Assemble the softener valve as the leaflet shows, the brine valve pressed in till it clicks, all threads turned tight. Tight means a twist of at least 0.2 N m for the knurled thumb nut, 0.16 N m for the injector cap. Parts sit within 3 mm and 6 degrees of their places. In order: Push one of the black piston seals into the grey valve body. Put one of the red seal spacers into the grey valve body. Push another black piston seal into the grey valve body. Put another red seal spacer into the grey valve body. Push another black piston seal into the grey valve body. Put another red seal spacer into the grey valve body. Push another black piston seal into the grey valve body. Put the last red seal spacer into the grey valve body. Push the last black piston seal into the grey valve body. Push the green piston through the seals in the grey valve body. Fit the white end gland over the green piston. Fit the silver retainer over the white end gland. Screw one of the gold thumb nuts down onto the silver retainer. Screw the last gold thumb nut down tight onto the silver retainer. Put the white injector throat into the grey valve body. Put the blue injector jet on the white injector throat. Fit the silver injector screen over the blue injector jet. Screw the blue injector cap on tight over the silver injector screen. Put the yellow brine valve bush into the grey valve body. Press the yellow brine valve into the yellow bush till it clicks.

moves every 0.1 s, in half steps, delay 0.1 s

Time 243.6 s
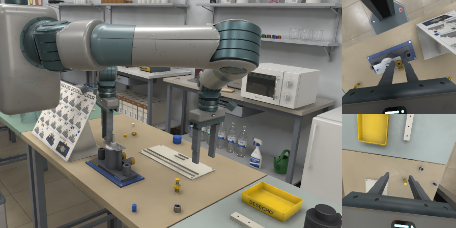C515 R530609503500600500426500432071e530508424 L439614551500600500445500583033e412529630

L498500499501520498500e505488498
L498502499500562500500
L498502499500602500500
L498502499500628500500e513462495
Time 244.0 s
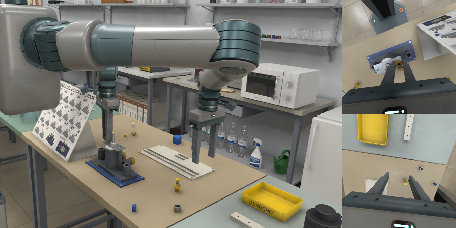C515 R530609503500600500426500432071e530509424 L439614551500600500455500589025e412528629

L498502499500642500500e516456494
L498502499500648500500e517452492
L498502499500648500500e517452490
L498502499498648499500
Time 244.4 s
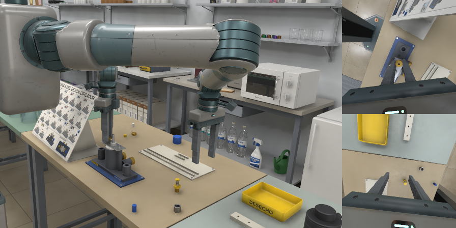C515 R530609503500600500426500432071e530508424 L439614551499600500535500594024e414521628

L496502498498646499500e517450486
L496502498498646499500
L496502500500648500500
L496500500500648500500
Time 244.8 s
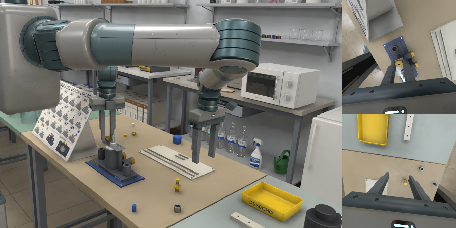C515 R530609503500600500426500432071e530508424 L439614551500600500594500535024e417513626

L497502501500648500500e518454479
L498502499500648500500
L498500499500648500500
L498500499500646500500e516458479
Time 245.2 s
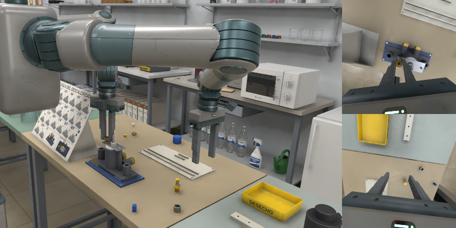C515 R530609503500600500426500432071e530508424 L439614551500600500587500450024e420505623

L498500499500646500500e518454473
L498500499500646500500
L498500499500648500500e520452469
L498500499498648499500
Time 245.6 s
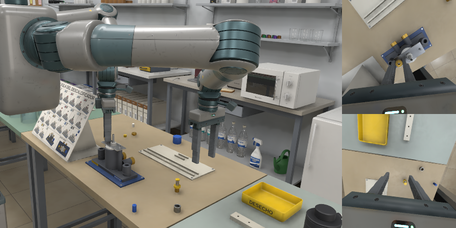C515 R530609503500600500426500432071e530509424 L439614551499600500519500402024e423497618

L498500499498648499500e518454464
L498500499498644499500
L498500499500630500500e518458462
L498500499501608498500
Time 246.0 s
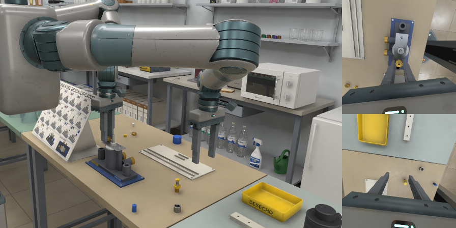C515 R530609503500600500426500432071e530509424 L439614551499600500438499422024e426490613

L498500499501570498500
L498500499501536498500
hold
hold
